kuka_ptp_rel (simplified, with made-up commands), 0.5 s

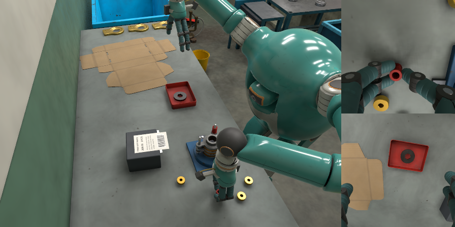R joints 150 87 -85 108 126 -109 -33, 400 -258 272, 0 0 -100, 0 100 0, 126, tips 0 -75 146, 12 74 147, -12 74 147. L joints 110 79 -79 108 -82 85 -49, 500 256 26, 1 1 -100, -21 -98 -1, 7, tips 0 12 145, 12 -12 146, -12 -12 146. Torso joints 386. Base. Camera 778 530 715, -29 -66 -70, -91 42 -1

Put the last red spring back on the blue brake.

R: PTP_REL {A1 0.05, A2 -0.02, A3 0.03, A4 -0.06, A5 0.01, A6 -0.06, A7 0.00}
L: PTP_REL {A1 7.35, A2 -0.03, A3 1.70, A4 -2.01, A5 5.57, A6 6.96, A7 0.10}
L: GRIP(0.0)
